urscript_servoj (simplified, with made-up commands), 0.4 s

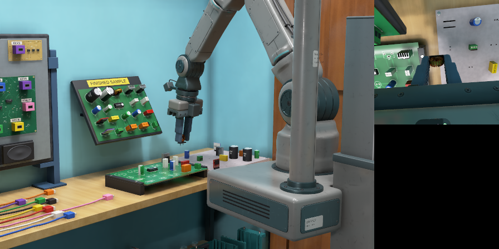R joints 2 31 5 110 -1 32 -11, 567 25 89, 13 3 -99, 25 -97 0, 24. Torso joints 510. Base. Camera -937 1014 407, 82 -55 -15, -56 -83 0
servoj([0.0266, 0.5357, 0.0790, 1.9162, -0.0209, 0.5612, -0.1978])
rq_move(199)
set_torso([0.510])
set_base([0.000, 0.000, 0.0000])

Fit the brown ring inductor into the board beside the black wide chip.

servoj([-0.2186, 0.5232, 0.0501, 1.9562, -0.0445, 0.5307, 0.0428])
rq_move(255)
set_base([0.000, 0.000, 0.0002])
